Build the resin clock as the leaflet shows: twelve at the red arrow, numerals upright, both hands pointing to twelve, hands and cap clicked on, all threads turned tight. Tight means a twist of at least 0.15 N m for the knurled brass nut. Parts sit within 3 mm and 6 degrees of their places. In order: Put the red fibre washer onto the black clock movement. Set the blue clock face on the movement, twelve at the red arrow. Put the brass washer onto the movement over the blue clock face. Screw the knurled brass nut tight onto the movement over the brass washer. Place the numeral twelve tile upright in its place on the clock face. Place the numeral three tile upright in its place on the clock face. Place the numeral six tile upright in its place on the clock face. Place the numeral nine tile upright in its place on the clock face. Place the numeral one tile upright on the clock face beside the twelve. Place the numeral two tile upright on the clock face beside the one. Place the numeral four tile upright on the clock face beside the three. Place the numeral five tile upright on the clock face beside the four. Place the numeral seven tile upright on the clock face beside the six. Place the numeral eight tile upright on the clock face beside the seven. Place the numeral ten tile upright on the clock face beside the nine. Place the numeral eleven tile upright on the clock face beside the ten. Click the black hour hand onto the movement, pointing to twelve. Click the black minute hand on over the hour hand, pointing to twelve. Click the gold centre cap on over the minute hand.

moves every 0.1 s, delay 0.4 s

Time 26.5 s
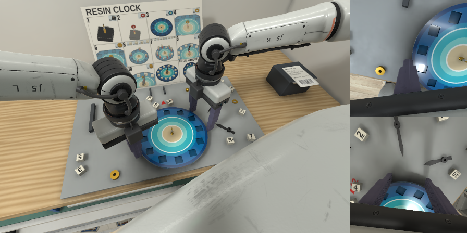C552 R523619337502600501554500416081e594534327 L474619306498600499584503554000e422518266 E468552

R516492510 L484490495500512500500
R524493517500500500460 L473489494500524500500
R536496525500500500460 L460488492500536500500e467495477
R546500532500500500460 L451488489500546500540
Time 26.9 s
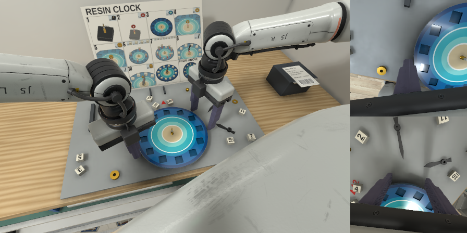C552 R525618338500600500554500416080e597534326 L473618305500600500584500554000e420517265 E468552

R550502534 L447488488500550500540
R549503533500500499465 L447489488499551500540
R539503527 L446489488499551501540
R526502518501500499500 L446489488499551501500e472503464
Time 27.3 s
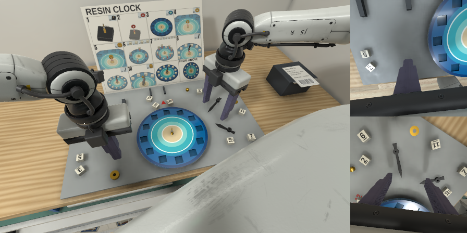C552 R538615347499600500554500416078e605535319 L459613302500600501599500513000e410515258 E468552

R513500509 L447490488499551501500e476504465
L447490489500551500500e479506465
L447490489500550500500e482507466
L448490489500549501500e486506469
